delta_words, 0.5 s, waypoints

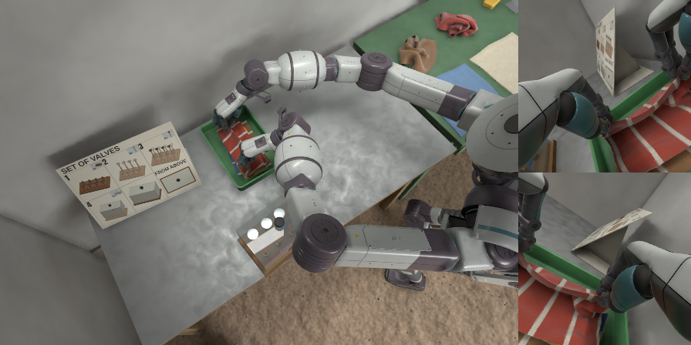R -206 1165 748, -20 97 -13, -85 -24 -48, 0, tips 19 48 154, 30 63 155, 6 63 155. L -118 1163 592, -29 96 -5, 90 29 32, 0, tips 22 -48 154, 31 -64 155, 6 -63 154. Base. Camera 1268, -6 91 42, 100 6 0

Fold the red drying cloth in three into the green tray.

R right 18 down 19 away 12 tipaway 0t506533486i498480491m501489494 L right 18 down 20 away 12 tipaway 0t504467486i497523490m500507496 B500500500
